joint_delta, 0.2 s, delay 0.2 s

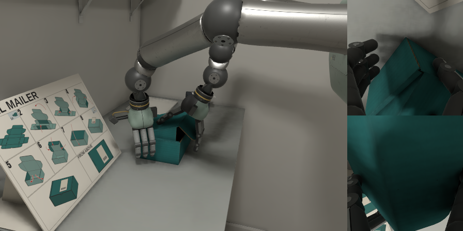R joints 103 7 -122 101 -59 -19 3, 568 -11 933, 44 0 -90, -90 0 -44, 126, tips 0 -76 145, 23 75 146, 0 76 146, -23 77 145. L joints 94 8 -126 55 -50 29 -89, 674 61 903, 1 -23 -97, 55 -81 19, 82, tips 0 52 145, 23 -47 147, 0 -47 147, -23 -48 147. Torso joints 792. Base. Camera 357 907 1325, 23 -91 -33, -96 -27 7

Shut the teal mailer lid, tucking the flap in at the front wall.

R520508531400486654411500t500501501i500499501m500496501r500494502 L501503501510502497497495t500494500i500500500m500500500r500500500 B500500500
